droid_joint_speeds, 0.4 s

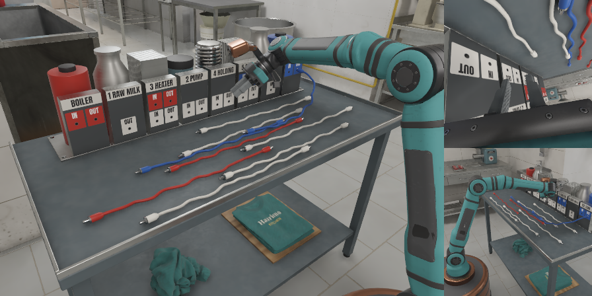R joints -11 18 85 52 74 -95, 816 320 127, -2 77 -64, -100 -3 -1, 28. Camera -296 643 568, 84 -21 -51, -23 -97 2

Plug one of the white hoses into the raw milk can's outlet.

[-0.23, 0.16, -0.10, 0.00, 0.28, -0.28, 0.75]
